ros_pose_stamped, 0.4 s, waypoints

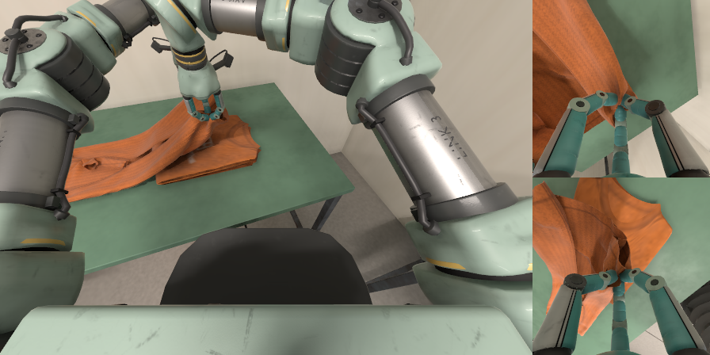R 538 156 989, 23 8 -97, -92 -31 -24, 4, tips 0 -14 144, 8 1 146, -8 0 146. L 712 215 990, 27 -3 -96, 92 31 25, 4, tips 0 5 146, 11 -7 144, -10 -7 146. Base. Head 0 52. Camera 103 -2 1274, 61 0 -79, 0 -100 0
right_pose: {position: {x: 0.5385, y: 0.1562, z: 0.9892}, orientation: {x: -0.805, y: 0.581, z: -0.071, w: 0.098}}
right_gripper: {position: 0.0036}
right_thumb: {thumb_x: 0.0000, thumb_y: -0.0138, thumb_z: 0.1437}
right_index: {index_x: 0.0080, index_y: 0.0009, index_z: 0.1457}
right_middle: {middle_x: -0.0075, middle_y: 0.0000, middle_z: 0.1455}
left_pose: {position: {x: 0.7122, y: 0.2150, z: 0.9896}, orientation: {x: 0.582, y: 0.802, z: 0.068, w: 0.119}}
left_gripper: {position: 0.0042}
left_thumb: {thumb_x: 0.0000, thumb_y: 0.0052, thumb_z: 0.1463}
left_index: {index_x: 0.0107, index_y: -0.0074, index_z: 0.1443}
left_middle: {middle_x: -0.0099, middle_y: -0.0067, middle_z: 0.1456}
base: {forward: 0.0000, left: 0.0000, turn_left: 0.000}
head: {pan: -0.001, tilt: 0.908}

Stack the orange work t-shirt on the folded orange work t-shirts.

right_pose: {position: {x: 0.5380, y: 0.1560, z: 0.9897}, orientation: {x: -0.805, y: 0.581, z: -0.072, w: 0.096}}
right_gripper: {position: 0.0377}
right_thumb: {thumb_x: 0.0000, thumb_y: 0.0118, thumb_z: 0.1264}
right_index: {index_x: -0.0303, index_y: -0.0174, index_z: 0.1081}
right_middle: {middle_x: 0.0296, middle_y: -0.0173, middle_z: 0.1089}
left_pose: {position: {x: 0.7120, y: 0.2148, z: 0.9902}, orientation: {x: 0.581, y: 0.802, z: 0.068, w: 0.121}}
left_gripper: {position: 0.0386}
left_thumb: {thumb_x: 0.0000, thumb_y: -0.0262, thumb_z: 0.1217}
left_index: {index_x: -0.0226, index_y: 0.0132, index_z: 0.1136}
left_middle: {middle_x: 0.0259, middle_y: 0.0151, middle_z: 0.1112}
base: {forward: 0.0123, left: -0.0369, turn_left: 0.000}
head: {pan: -0.003, tilt: 0.908}
